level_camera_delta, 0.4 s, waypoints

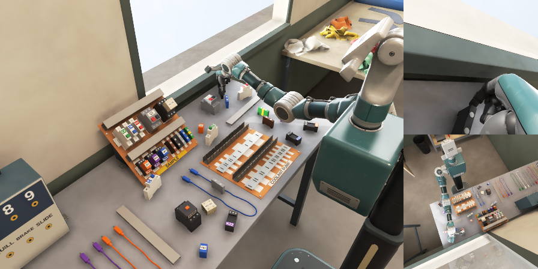R 73 845 1322, 0 100 0, -22 0 98, 34, tips 15 14 124, 15 81 125, 6 43 74, -10 40 66, -21 39 60. Base. Camera 883, -2 65 76, 100 3 0

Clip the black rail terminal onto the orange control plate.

R500494500500500500483t502517498i502483498m500500495r500500495l501501496 B500500500
